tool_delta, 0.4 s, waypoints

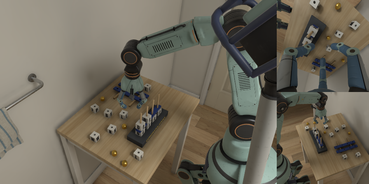R -8 692 719, 0 100 0, -86 0 51, 49, tips 0 -33 146, 28 16 147, -28 16 147. Base. Camera 880, 2 66 75, 100 -3 0

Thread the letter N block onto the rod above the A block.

R547568619500500489501t500500500i500500500m500500500
